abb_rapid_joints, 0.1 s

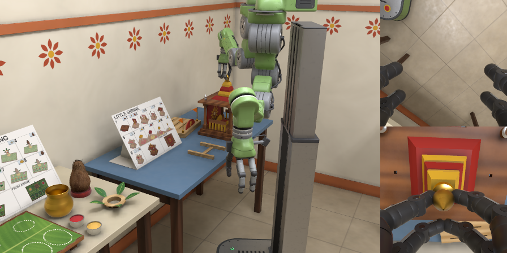R joints 78 20 50 41 123 145 -21, 189 -712 349, 0 0 -100, 42 91 0, 14, tips 18 -15 146, 18 16 146, -18 5 142, -18 -5 142. L joints 74 -25 75 63 61 -150 -87, 182 561 312, 0 0 -100, -27 96 0, 92, tips 19 54 147, 18 -54 147, -18 -54 146, -18 54 147. Torso joints 840. Base. Camera 286 1676 895, 4 -94 -34, -100 -5 0
T_ROB_R: MoveAbsJ [78.1,20.4,49.6,40.9,122.7,144.5,-20.7], vmax, fine, tool0;
T_ROB_R: g_MoveTo 14.1;
T_ROB_R: Set_thumb [17.9,-14.5,146.3];
T_ROB_R: Set_index [18.4,15.6,146.1];
T_ROB_R: Set_middle [-18.4,5.1,142.2];
T_ROB_R: Set_ring [-18.4,-5.2,142.4];
T_ROB_L: MoveAbsJ [74.4,-24.5,74.9,63.2,61.4,-149.7,-86.9], vmax, fine, tool0;
T_ROB_L: g_MoveTo 92.1;
T_ROB_L: Set_thumb [18.8,53.7,146.9];
T_ROB_L: Set_index [18.4,-54.4,146.6];
T_ROB_L: Set_middle [-18.4,-54.4,146.3];
T_ROB_L: Set_ring [-18.4,54.3,146.8];
Set_torso [840.5];
Set_base [0.0,0.0,0.0];

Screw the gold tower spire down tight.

T_ROB_R: MoveAbsJ [78.8,23.4,42.7,46.1,120.6,147.1,5.1], vmax, fine, tool0;
T_ROB_R: g_MoveTo 0.0;
T_ROB_R: Set_thumb [18.1,7.7,135.6];
T_ROB_R: Set_index [18.4,-15.4,130.1];
T_ROB_R: Set_middle [-18.4,-14.6,130.9];
T_ROB_R: Set_ring [-18.4,13.8,131.3];
T_ROB_L: MoveAbsJ [74.3,-24.6,75.0,63.3,61.4,-149.7,-86.9], vmax, fine, tool0;
T_ROB_L: g_MoveTo 92.2;
T_ROB_L: Set_thumb [18.8,53.8,146.9];
T_ROB_L: Set_index [18.4,-54.2,146.6];
T_ROB_L: Set_middle [-18.4,-54.1,146.4];
T_ROB_L: Set_ring [-18.4,54.0,146.8];
Set_base [0.1,-0.2,0.0];
